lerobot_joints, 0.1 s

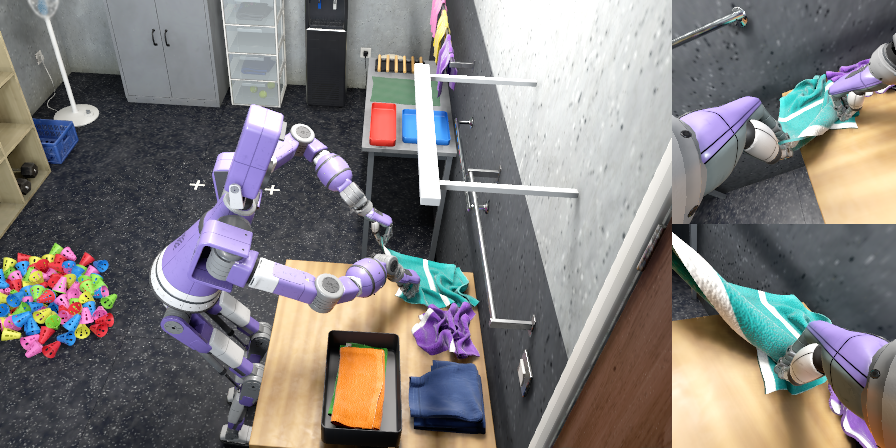R joints 94 7 -87 57 48 -46 38, 643 56 797, 1 0 -100, 91 42 1, 0, tips 13 46 123, 22 49 125, 3 48 124, -13 47 122. L joints 120 62 -115 109 44 -35 80, 560 218 889, 9 -26 -96, -100 -2 -9, 0, tips 15 -40 125, 22 -51 126, 4 -47 125, -12 -47 121. Torso joints 418. Base. Camera 391 -1412 2391, 0 75 -66, 100 2 2
{"right_j1.pos": 94.3, "right_j2.pos": 7.3, "right_j3.pos": -86.9, "right_j4.pos": 57.3, "right_j5.pos": 48.3, "right_j6.pos": -45.8, "right_j7.pos": 37.6, "right_grip.pos": 0, "right_thumb_x.pos": 13.2, "right_thumb_y.pos": 46.4, "right_thumb_z.pos": 123.1, "right_index_x.pos": 21.8, "right_index_y.pos": 48.9, "right_index_z.pos": 125.2, "right_middle_x.pos": 3.2, "right_middle_y.pos": 48.0, "right_middle_z.pos": 123.8, "right_ring_x.pos": -12.8, "right_ring_y.pos": 47.0, "right_ring_z.pos": 121.6, "left_j1.pos": 119.7, "left_j2.pos": 62.1, "left_j3.pos": -115.3, "left_j4.pos": 108.6, "left_j5.pos": 43.6, "left_j6.pos": -34.8, "left_j7.pos": 80.0, "left_grip.pos": 0, "left_thumb_x.pos": 14.8, "left_thumb_y.pos": -40.3, "left_thumb_z.pos": 124.5, "left_index_x.pos": 21.9, "left_index_y.pos": -51.0, "left_index_z.pos": 125.9, "left_middle_x.pos": 4.0, "left_middle_y.pos": -47.2, "left_middle_z.pos": 125.0, "left_ring_x.pos": -12.2, "left_ring_y.pos": -47.2, "left_ring_z.pos": 121.4, "t1.pos": 417.7, "forward.pos": 0.0, "left.pos": 0.0, "turn_left.pos": 0.0}

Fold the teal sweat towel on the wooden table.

{"right_j1.pos": 94.2, "right_j2.pos": 7.6, "right_j3.pos": -87.0, "right_j4.pos": 57.8, "right_j5.pos": 48.3, "right_j6.pos": -45.8, "right_j7.pos": 37.6, "right_grip.pos": 0, "right_thumb_x.pos": 19.9, "right_thumb_y.pos": 77.9, "right_thumb_z.pos": 104.8, "right_index_x.pos": 18.1, "right_index_y.pos": 27.2, "right_index_z.pos": 113.8, "right_middle_x.pos": 4.7, "right_middle_y.pos": 40.3, "right_middle_z.pos": 119.4, "right_ring_x.pos": -12.8, "right_ring_y.pos": 47.0, "right_ring_z.pos": 121.6, "left_j1.pos": 119.7, "left_j2.pos": 62.3, "left_j3.pos": -115.3, "left_j4.pos": 108.9, "left_j5.pos": 43.6, "left_j6.pos": -34.9, "left_j7.pos": 79.9, "left_grip.pos": 0, "left_thumb_x.pos": 19.9, "left_thumb_y.pos": -76.8, "left_thumb_z.pos": 104.4, "left_index_x.pos": 18.2, "left_index_y.pos": -26.7, "left_index_z.pos": 113.9, "left_middle_x.pos": 4.8, "left_middle_y.pos": -37.6, "left_middle_z.pos": 118.9, "left_ring_x.pos": -12.2, "left_ring_y.pos": -47.1, "left_ring_z.pos": 121.4, "t1.pos": 417.6, "forward.pos": 0.0, "left.pos": -0.1, "turn_left.pos": 0.0}
